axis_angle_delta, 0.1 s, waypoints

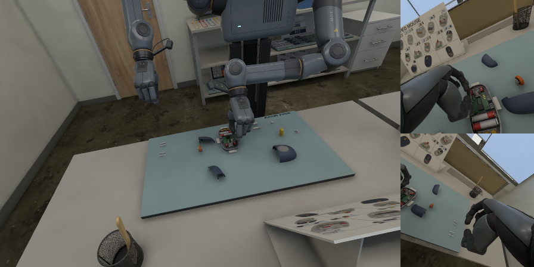R 401 -400 936, 0 0 -100, 100 0 0, 2, tips 17 33 108, 25 59 109, 6 44 75, -13 40 67. L 464 -135 800, 8 -19 -98, -94 -35 0, 2, tips 17 -32 107, 25 -56 109, 6 -44 65, -13 -42 58. Base. Camera 992 -180 1259, -77 -11 -63, -3 99 -14

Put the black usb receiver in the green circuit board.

right position: 0.1 0.1 0.0; rotation: -0.41 -0.39 -0.82 0.7; gripper: 0.2; thumb: 0.0 0.0 0.0; index: -0.1 0.0 0.0; middle: 0.0 0.0 -0.1; ring: 0.0 0.0 -0.1
left position: 0.0 0.0 -0.5; rotation: -0.29 -0.04 -0.96 0.1; gripper: 0.1; thumb: 0.1 -0.4 -0.2; index: 0.0 0.4 -0.2; middle: 0.0 0.0 0.0; ring: 0.0 0.0 0.0
base: 0.0 0.0 0.0
